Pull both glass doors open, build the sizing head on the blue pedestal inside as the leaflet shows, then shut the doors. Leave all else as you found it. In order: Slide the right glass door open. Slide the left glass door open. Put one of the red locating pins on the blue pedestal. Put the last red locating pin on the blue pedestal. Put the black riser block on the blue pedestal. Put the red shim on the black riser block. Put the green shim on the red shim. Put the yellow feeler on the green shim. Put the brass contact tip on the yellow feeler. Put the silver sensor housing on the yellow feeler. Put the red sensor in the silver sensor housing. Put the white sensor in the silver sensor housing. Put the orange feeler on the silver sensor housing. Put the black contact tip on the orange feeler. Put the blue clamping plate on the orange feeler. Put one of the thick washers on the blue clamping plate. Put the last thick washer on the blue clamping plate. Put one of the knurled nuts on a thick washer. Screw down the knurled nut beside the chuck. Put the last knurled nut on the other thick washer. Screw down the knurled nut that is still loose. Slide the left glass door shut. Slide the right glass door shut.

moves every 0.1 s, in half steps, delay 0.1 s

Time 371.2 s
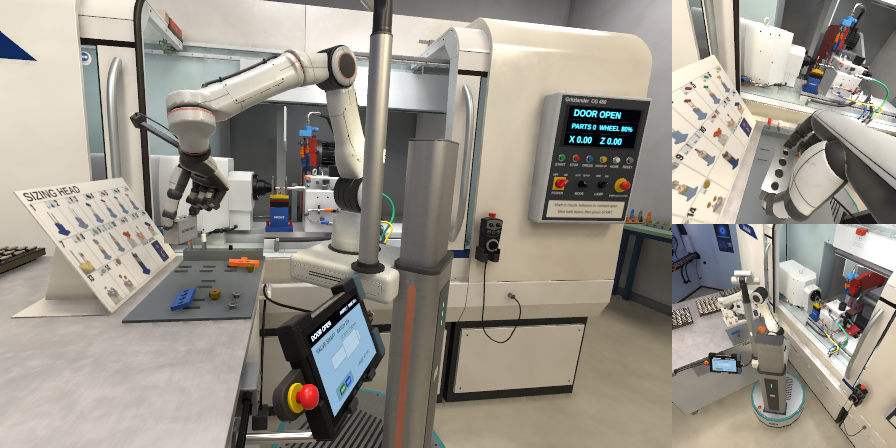C512 R405544457466594503512502599056t521513677i522618678m509564589r486561580l469560572e498445485

R526468628504530498500
R526468623504532498500
R526468623504532500500
R524468624504530500500
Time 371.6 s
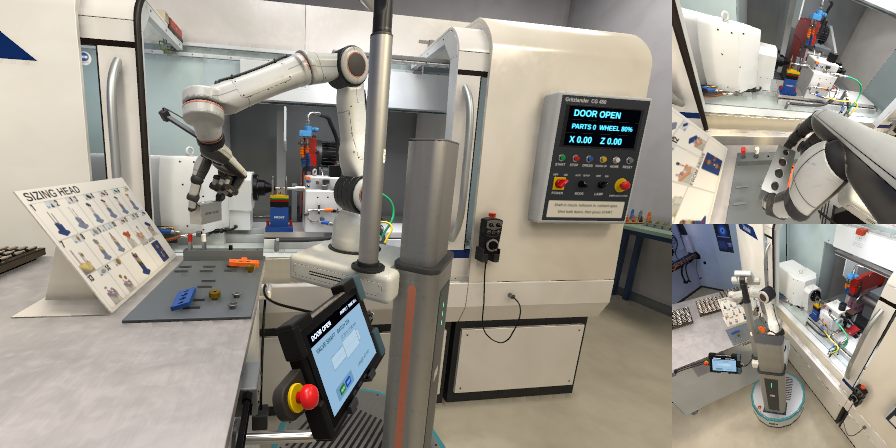C512 R411538485468594510534502594056t521513677i522618678m509564589r486561580l469560572e506442496

R525468626504530498500
R525468626504530498500
R526468628504530498500
R525468626504530498500
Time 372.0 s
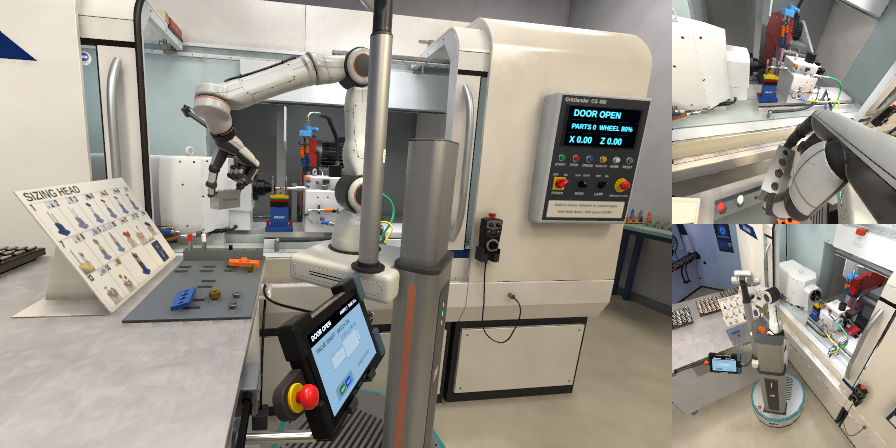C512 R416531512471594516553502585056t521513677i522618678m509564589r486561580l469560572e514441502

R524468624504530500500
R525468626504530500500
R525466626504530498500
R525466626504530498500
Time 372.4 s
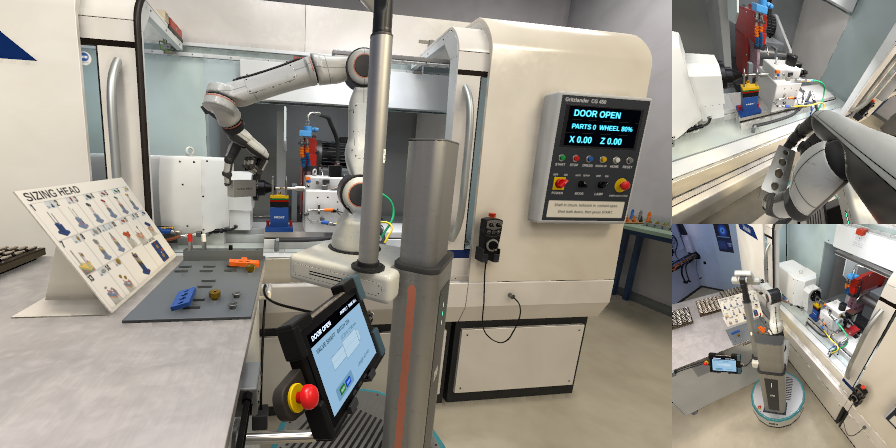C512 R421525539476595521570502572056t521513677i522618678m509564589r486561580l469560572e517440504

R523468627504530500500
R523468627504530500500
R524468624504530498500
R525466626504530498500
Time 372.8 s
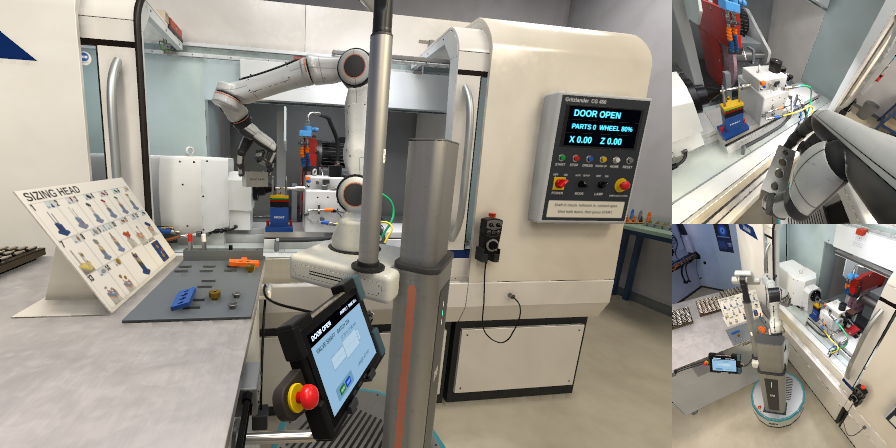C512 R426519567481595526584501555056t522513677i522618678m509564589r486561580l469560572e514441505

R523468627504528500500
R524468629504530500500
R525468626502528499500
R524466629504528498500
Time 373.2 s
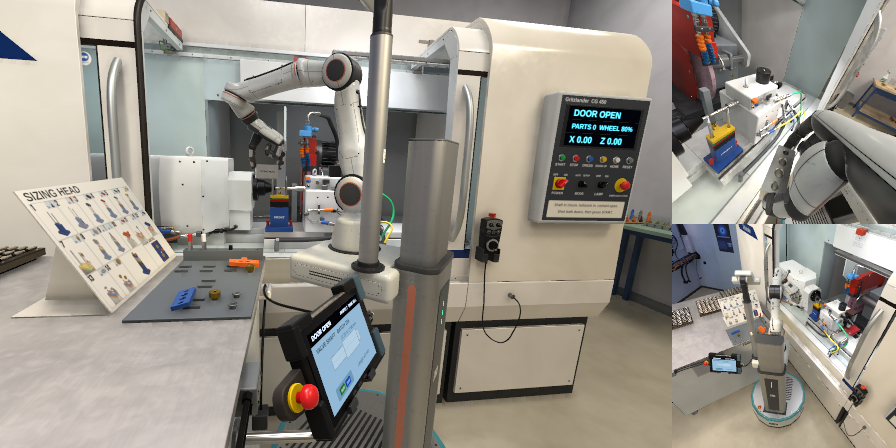C512 R431513594488595529593501536056t522513677i522618678m509564589r486561580l469560572e504442511

R522472625504526500500
R518478621504524500500
R512488615503520501500
R504500603503512501500
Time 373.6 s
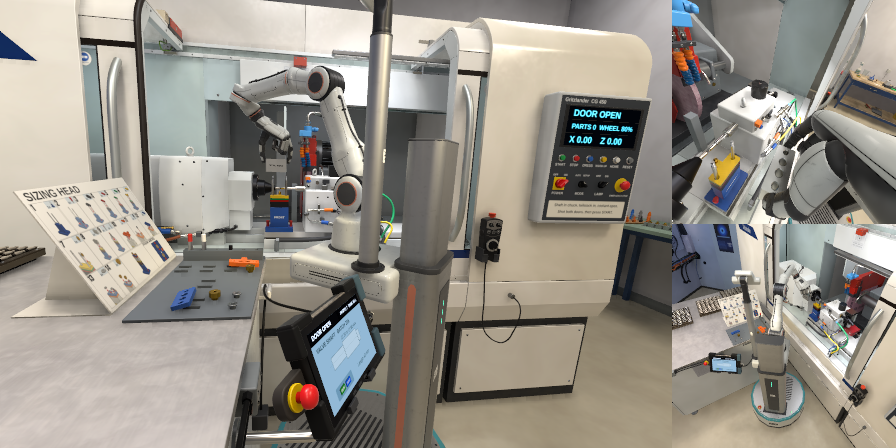C512 R436508621494595531599501517056t522513677i522618678m509564589r486561580l469560572e491447525

R501508587504506500500
R496510569
R495508545
R497504530
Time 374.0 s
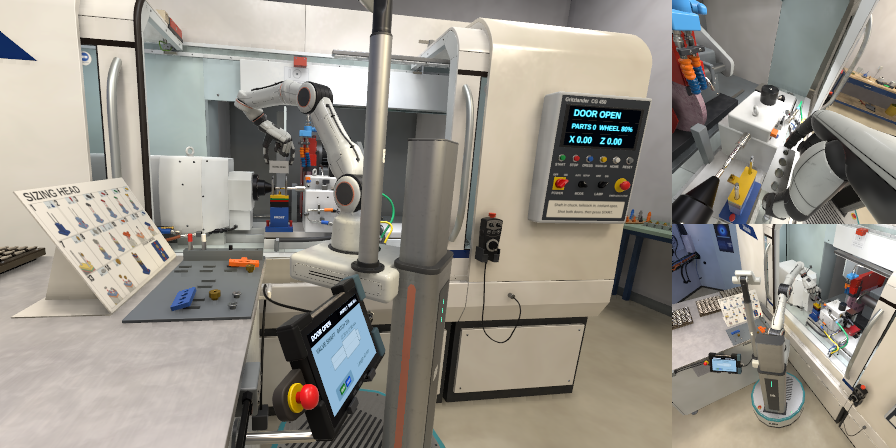C512 R435510639496595531599500512056t522513677i522618678m509564589r486561580l469560572e482456538

R498500514
hold
hold
hold
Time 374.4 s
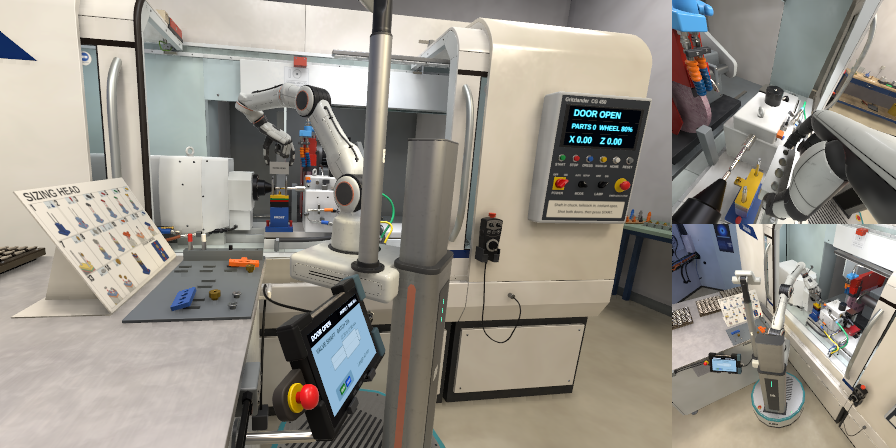C512 R435511642496595532599500513056t522513677i522618678m509564589r486561580l469560572e480458541

R501496497
hold
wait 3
R504494494
hold
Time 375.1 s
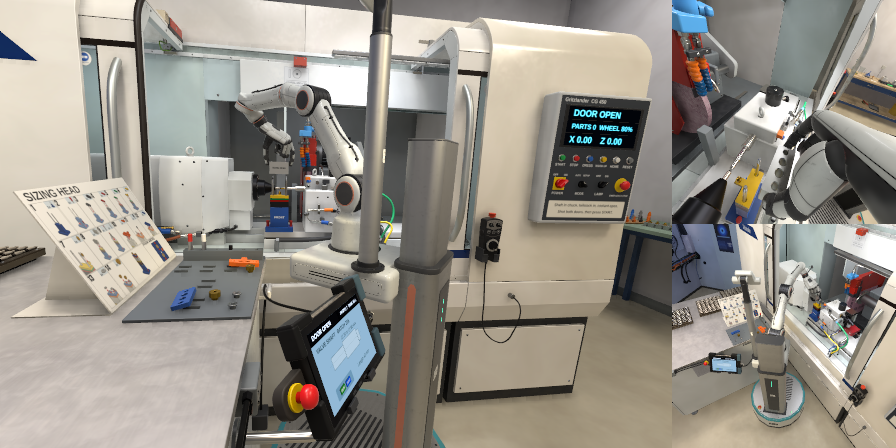C512 R435511642495595532599500513056t522513677i522618678m509564589r486561580l469560572e480458541

hold
hold
hold
hold
hold
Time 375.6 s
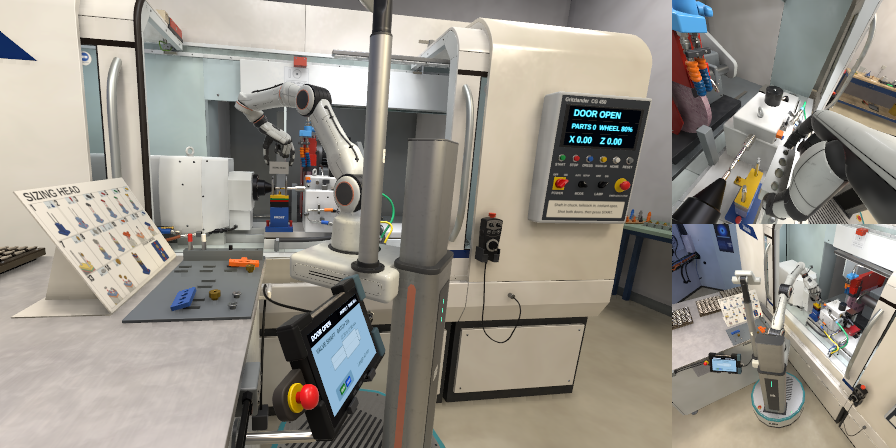C512 R435511642495595532599500513056t522513677i522618678m509564589r486561580l469560572e481458540

R500498513
R497498530
R495500545
R496500551502498499500
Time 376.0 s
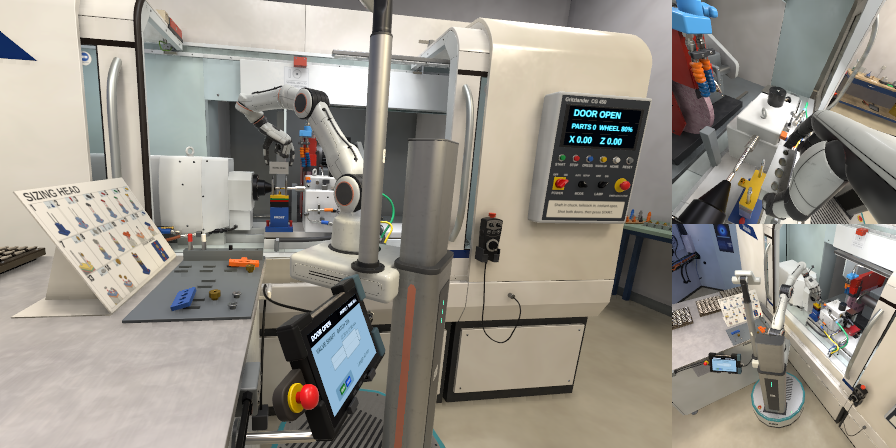C512 R434511646495595532599500513056t522513677i522618678m509564589r486561580l469560572e479460543

R497504544
R498508528
R499510512
R501512502
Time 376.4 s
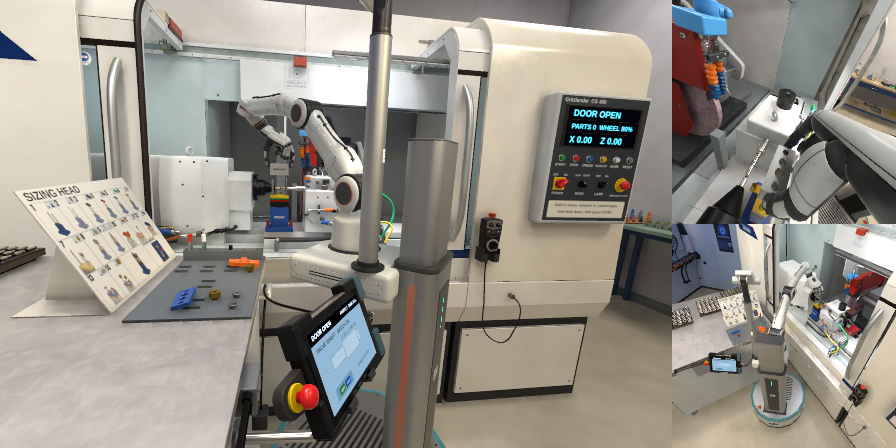C512 R433514655496595532599500514056t522513677i522618678m509564589r486561580l469560572e475467550

R501514497
R501514497
R501514497
R503516496
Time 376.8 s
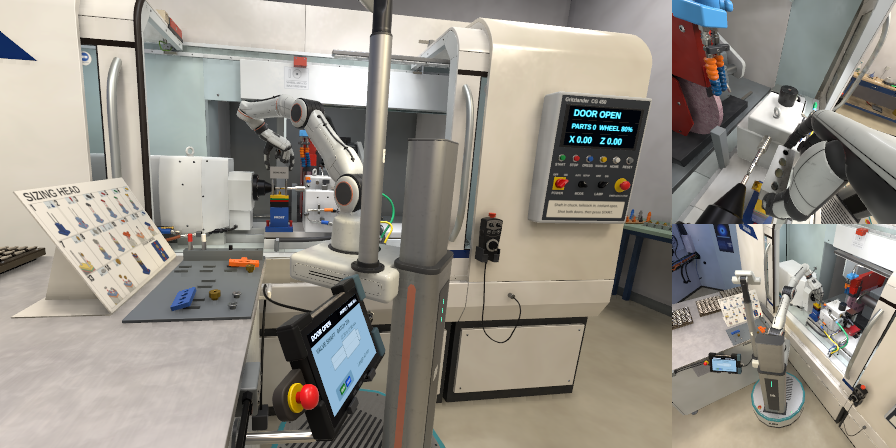C512 R433518655496594533599500514056t522513677i522618678m509564589r486561580l469560572e475467550

R503526496
R503536496
R502544499
R501544497
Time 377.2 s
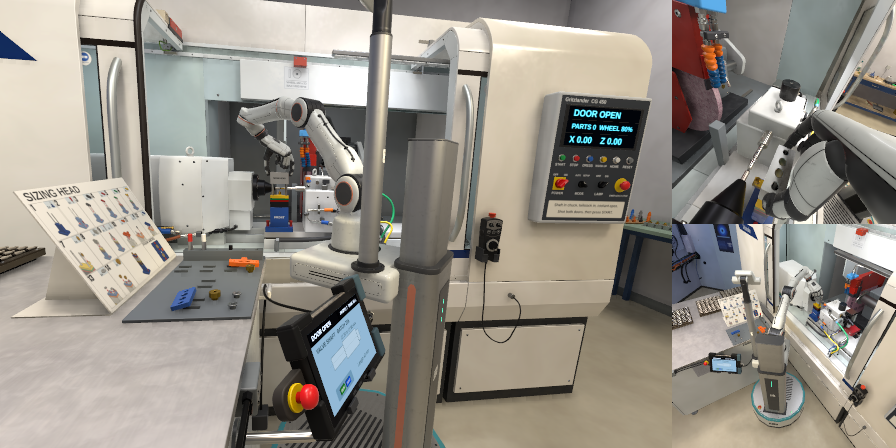C512 R433525655496594533599500514056t522513677i522618678m509564589r486561580l469560572e475466550

R503546496
R503544496
R501532497
R501518497
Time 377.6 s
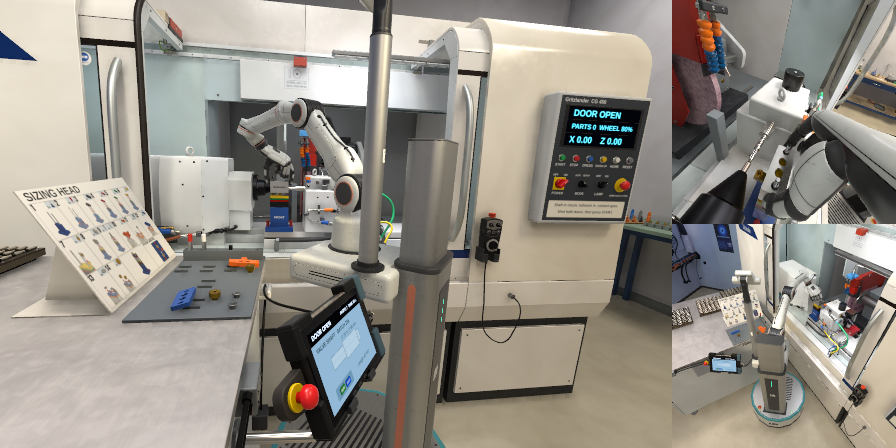C512 R433536655496594533599500514056t522513677i522618678m509564589r486561580l469560572e475467550

R503508496
R503504496
hold
hold
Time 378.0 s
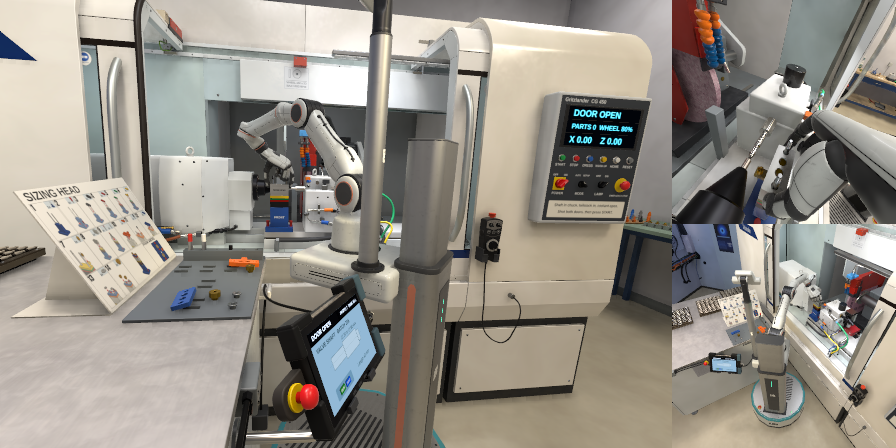C512 R433539655496594533599500514056t522514677i522618678m509564589r486561580l469560572e475467550

R502500499t501517499i501484499
Rt499500500i500499500
Rt500499500i500501500
Rt500499500i500501500
Rt500499500i500501500
Rt500498500i500502500
Rt500492500i500508500m500499506r500497504l501497503
Rt500493500m500499508r500496505l500498504
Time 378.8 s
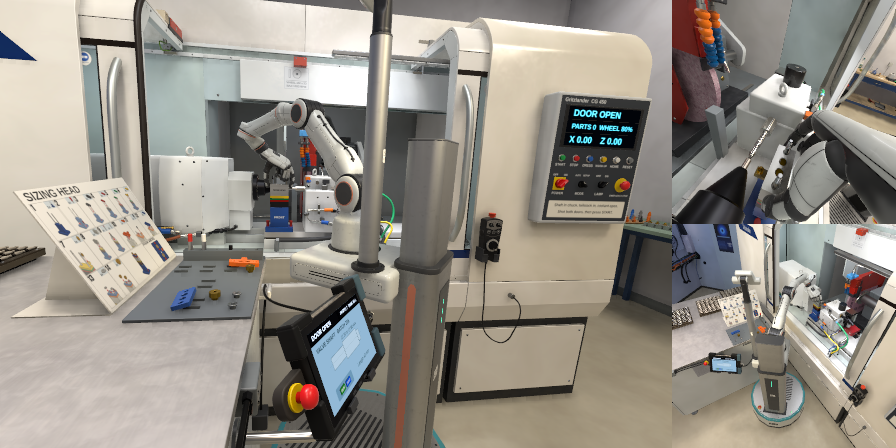C512 R433539655496594533599500514062t522510677i522622678m509564589r486561580l469560572e475467550

Rt500496500i500504500m500499508r500497509l501497508
Rm500500509r500499507l501500505
R503496492m500500508r500499505l501500503
R503492479m500500506r500500503l501500502
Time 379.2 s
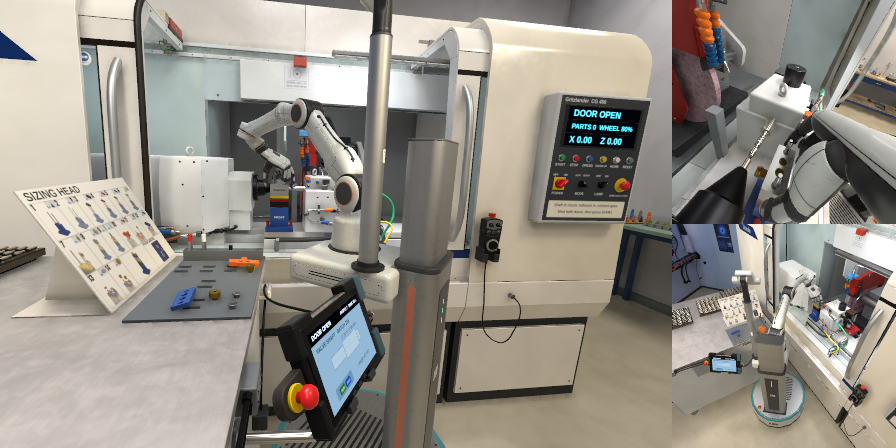C512 R433539655496594533599500514070t522504677i522628678m509562601r486557589l469557580e475467550

R507486456r500500503l500500502
R511482432r500500503l500500502
R511478419r500500502l500500502
R511478419
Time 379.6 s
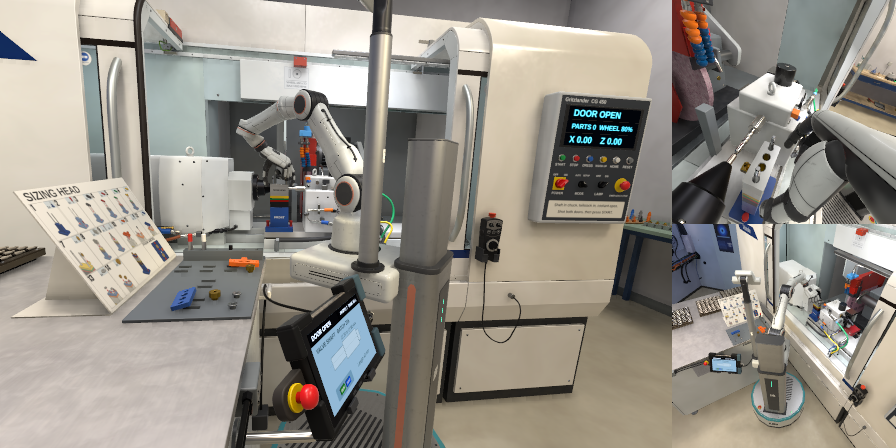C512 R434536644495594533599500514070t522504677i522628678m509562605r486557593l469557582e478461544

R511480428l501499501
R512484438l501499501
R507488456l501499501
R505494479
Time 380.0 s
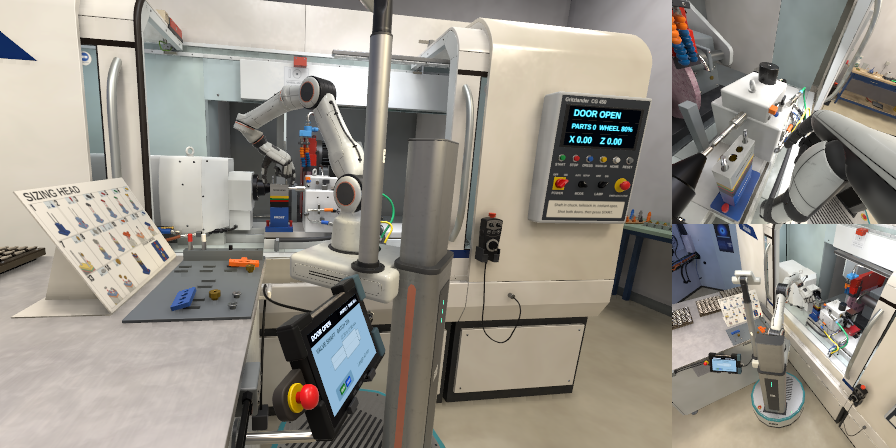C512 R436533631495594534599500514070t522504677i522628678m509562605r486557594l470556584e484453534

R502500495
hold
hold
hold
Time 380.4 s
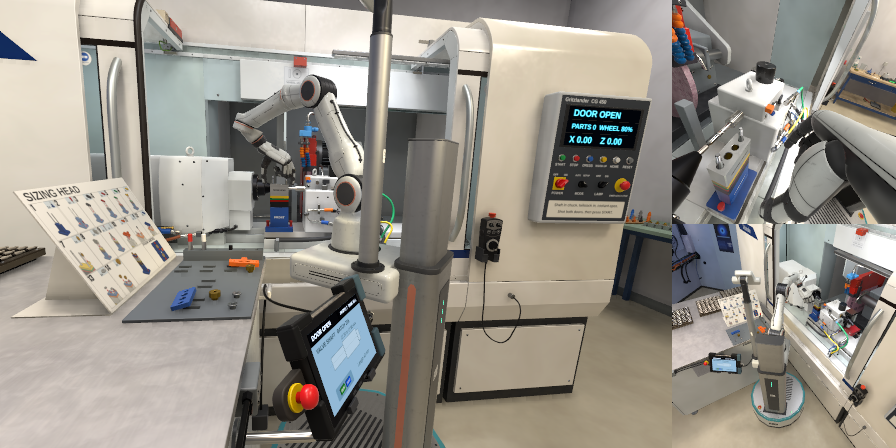C512 R436532629496594533599500514070t522504677i522628678m509562605r486557594l470555584e485452533

R494500474498488501500t500503500i500498500
R482504446496476500500t500508500i500493500
R473504419495466498500t500512500i500489500
R465508403492456497500t500511500i500489500
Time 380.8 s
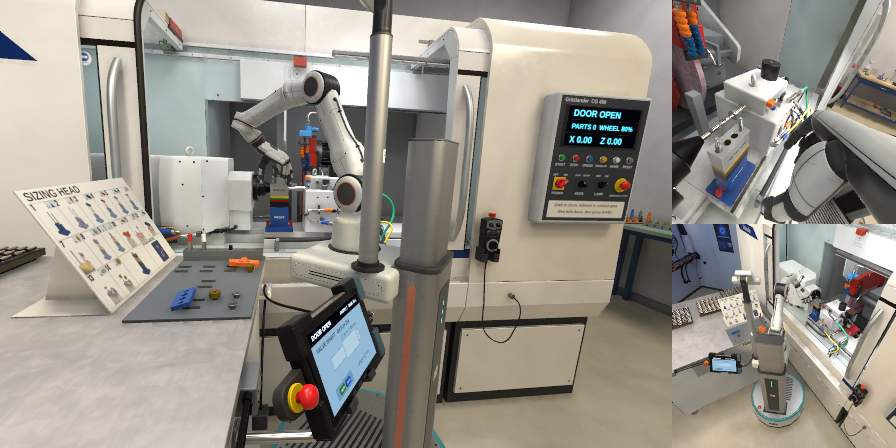C512 R433533621492595530597500525062t522510677i522623678m509562605r486557594l470555584e487450529

R459508391491450496500t500510500i500489500
R456510385491446496500t500510500i500488500
R456512384491446496500t500509500i500488500
R456512381490446494500t500509500i500488500
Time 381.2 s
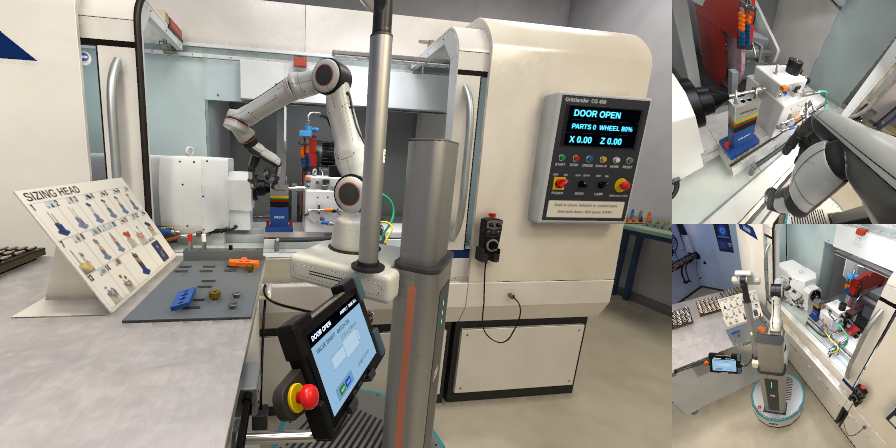C512 R424536597486597521580499560041t522523677i522608678m509562605r486557594l470555584e496444517

R455510382490446494500t500509500i500487500
R453510383490444494500t500510500i500487500m500500501
R454510385492446493500t499511500i500487500
R452512381492444493500t499511500i500493500
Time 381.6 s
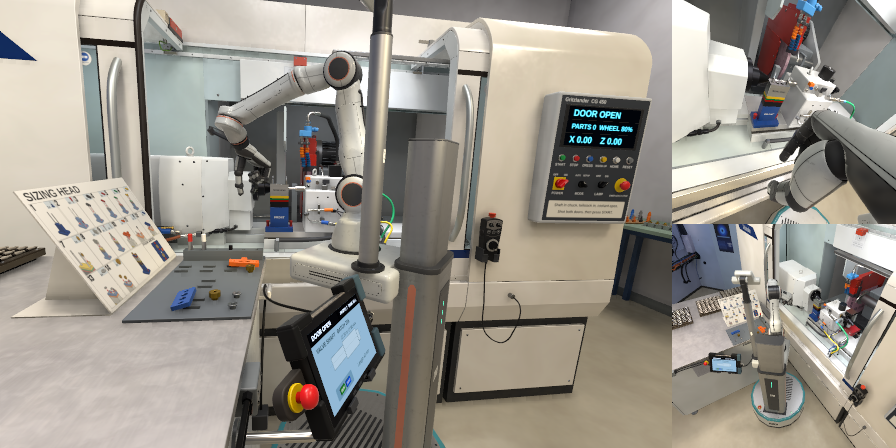C512 R414539571486599510549499587021t522535677i522592679m509562605r486557594l470555584e504442509

R453512383494444492500t500511500i501494500
R452512381494444492500t501502499i501495499
R451510384496446491500t501510497i502485496m500500497r500501498l500501498
R451512384496446491500t500504500i500499500m500499500r500501500l500500501
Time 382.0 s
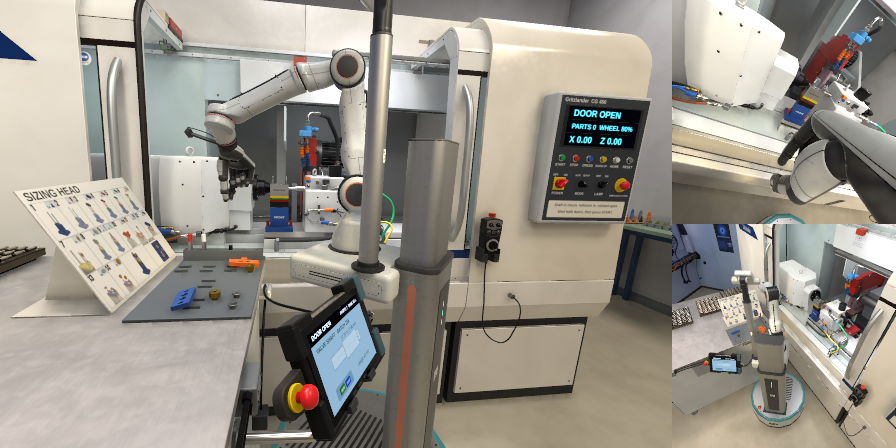C512 R403541544491600502510498599006t522545676i523583678m509562606r486557594l470555584e507441505

R451514384497446490500t499501501i499504501m500500501r500500501l500500501
R454518389498450492500t500500502
R455532400497458495500t500501500
R459548418496470497500
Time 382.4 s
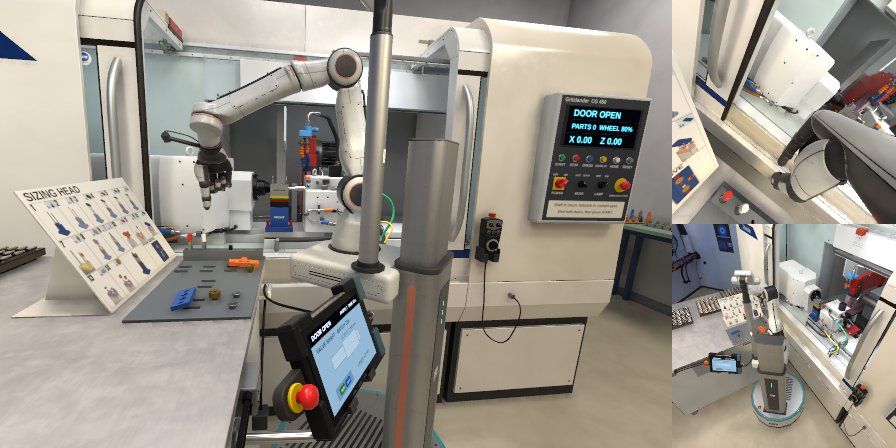C512 R393546519499600501472499596003t522549677i522583678m509562606r486557594l470555585e504442502

R467556443497484499500
R477552462496494502500
R485540478
R490526489
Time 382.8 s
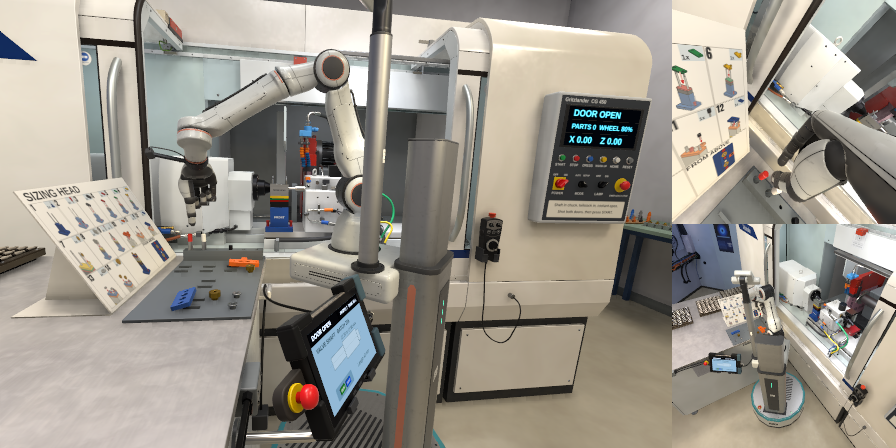C512 R387557507501600501461500592002t522550676i522583678m509562606r486557594l470555585e494444499

R496512496498500501500
hold
hold
hold
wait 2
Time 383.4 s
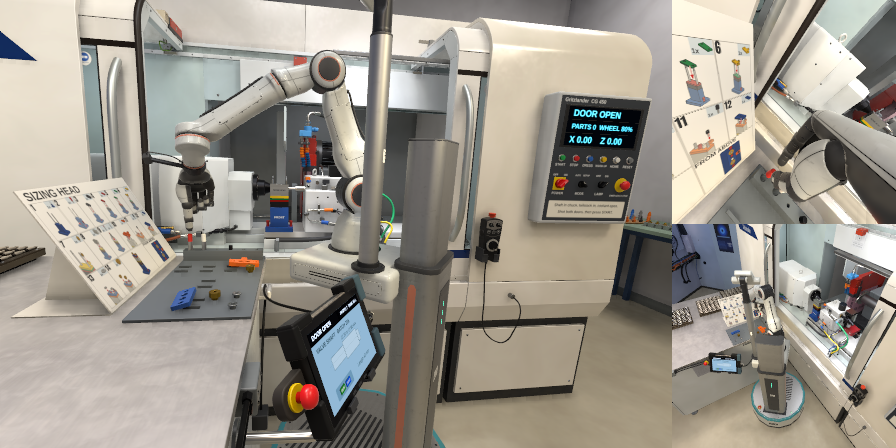C512 R386560506500600500461500592002t522550676i522583678m509562606r486557594l470555585e492445498

hold
R503500505
hold
R502498504
hold
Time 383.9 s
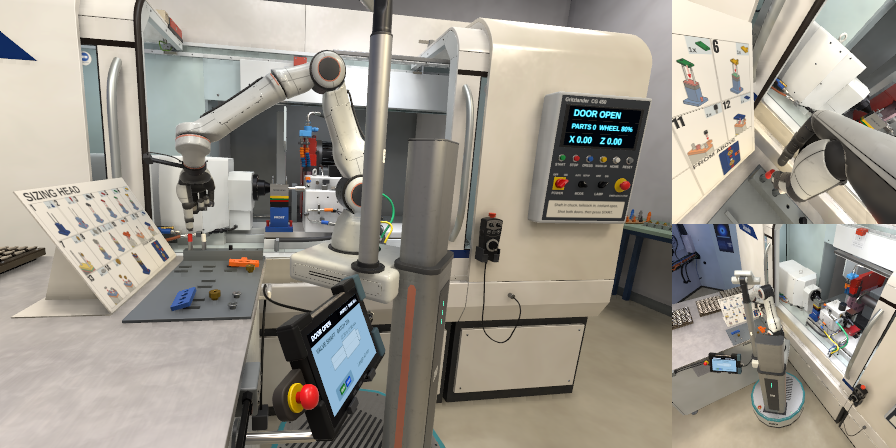C512 R386560507500600500461500592002t522550676i522583678m509562606r486557594l470555585e492445498

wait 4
R503502501t499496500i499504500
R503506501
R503514501
R503520501
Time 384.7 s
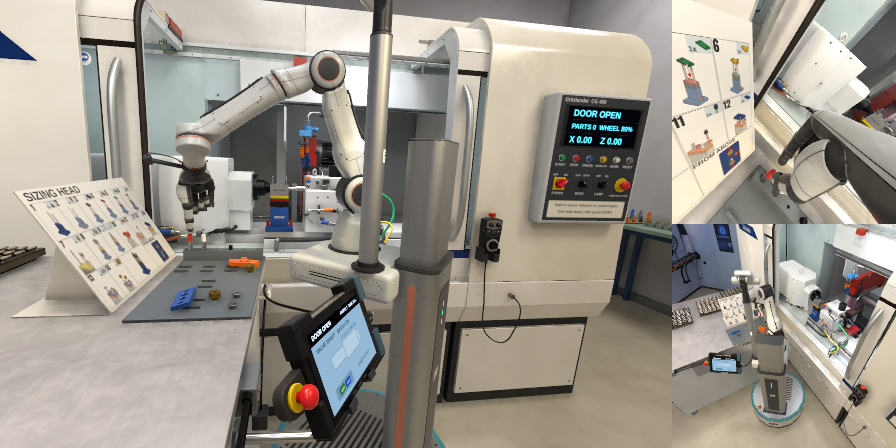C512 R386561507500600500461500592006t521547676i522586678m509562606r486557594l470555585e491445498

R503524501t500499500i500501500
R502522499
R503520501
R503516501
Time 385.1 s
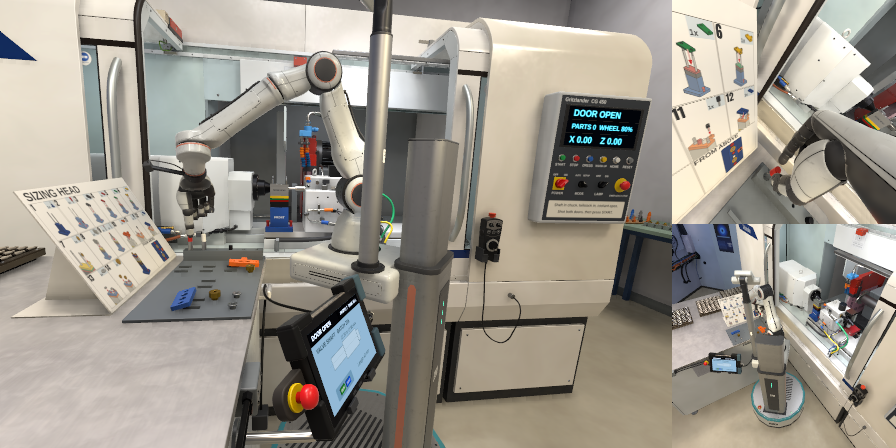C512 R386566506500600500461500592008t521546676i522587678m509562606r486557594l470555585e489446497

R503512501
R501506502
R501502502
hold
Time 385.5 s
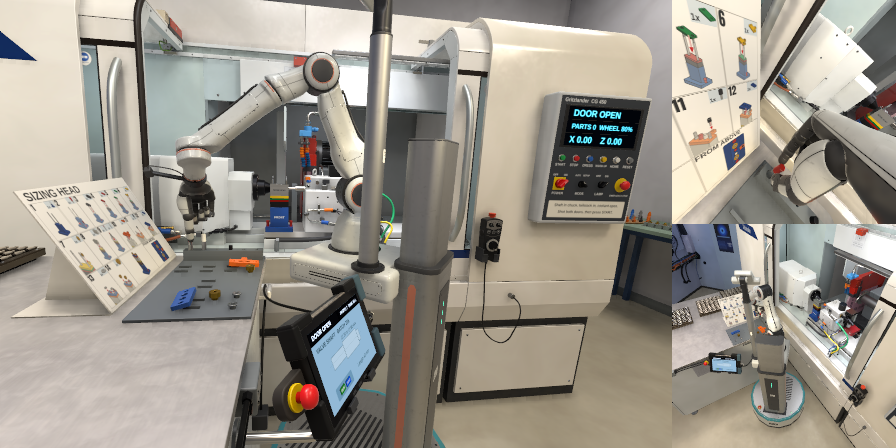C512 R386569506500600500461500592008t521545676i522587678m509562606r486557594l470555585e487446497

hold
Rt500502500i500498500
Rt500504500i500496500
Rt500504500i500496500
Rt500504500i500495500
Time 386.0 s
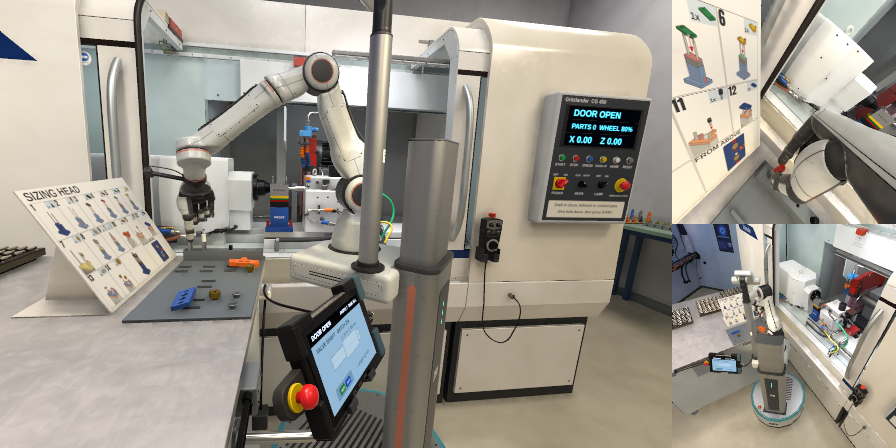C512 R386569507500600500461500592004t521548676i522584678m509562606r486557594l470555585e487446497

Rt500504500i500495500
Rt501500500i500499500
Rt501504498i501496498m500500498r500500498l501500499
Rt501508497i501492497m500499495r500500496l501500496
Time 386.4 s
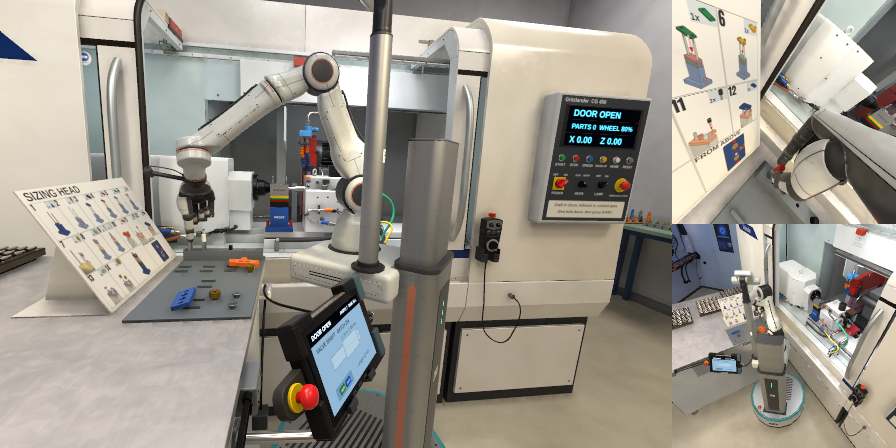C512 R386569507500600500461500592002t521549677i522582679m509562606r486557594l470555585e487446497

Rr500500496
Rm500500495r500500496l501501496
Rm500500495r500500496l501501496
R503498501r500500496
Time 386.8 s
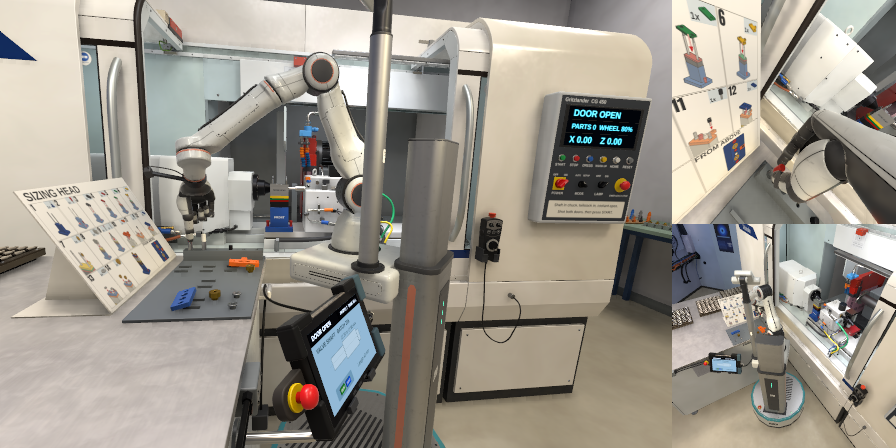C512 R386569507500600500461500592000t521550676i523581678m509562600r486557589l470556580e487446497

Rm500500496r500501496l500501497
R503492501m500500496r500501496l500501497
R503484501
R503470501m500500496r500501496l500501497
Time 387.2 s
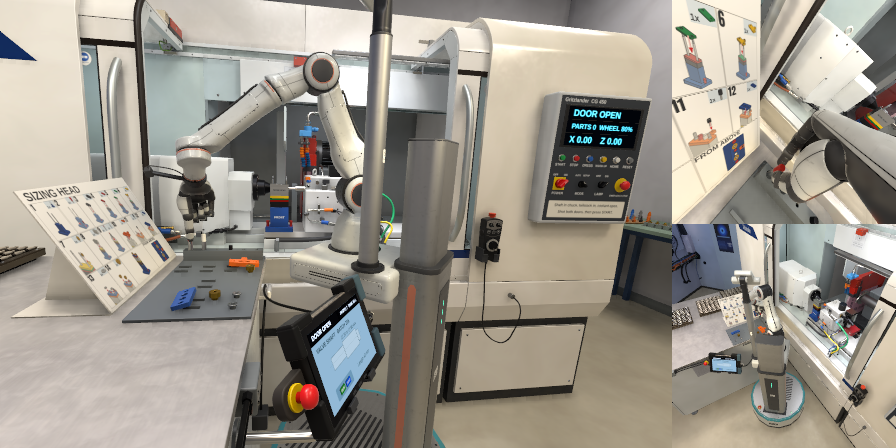C512 R386568507500600500462500592000t521550676i523581678m509562595r486558584l470558576e487446497

R503460501
R503458501m500501496r499502498l500501498
R503464501
R501468502m500501498r499502499l500501499
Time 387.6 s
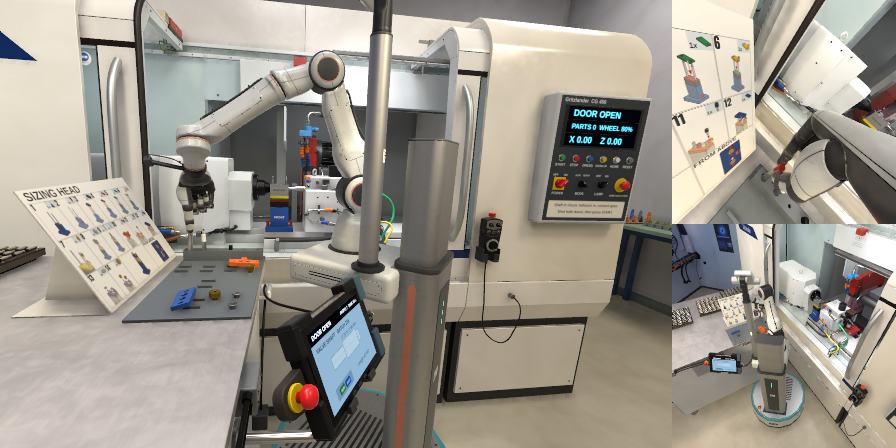C512 R386560507500600500461500592001t521550676i523581678m509563591r486559581l469559573e491445498

R501476502
R503486501
hold
R503498501
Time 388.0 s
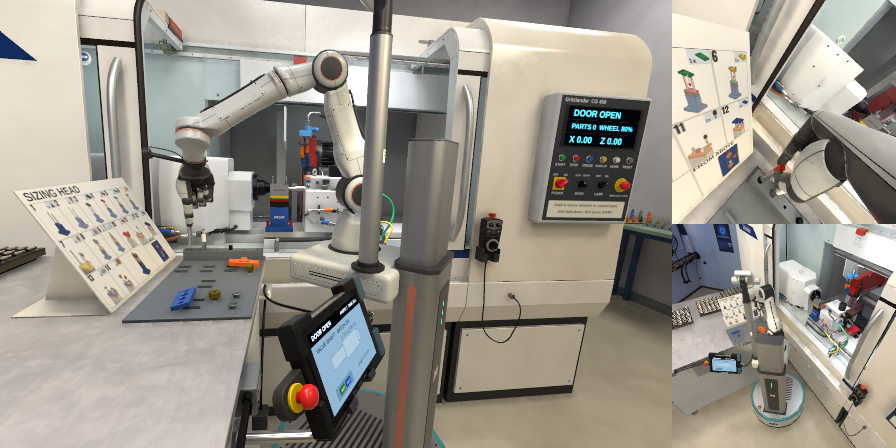C512 R386556507500600500462500592001t521550676i523581678m509564589r486560580l469560572e493444498

hold
hold
R504478503
R504456509
R511438530500502500500
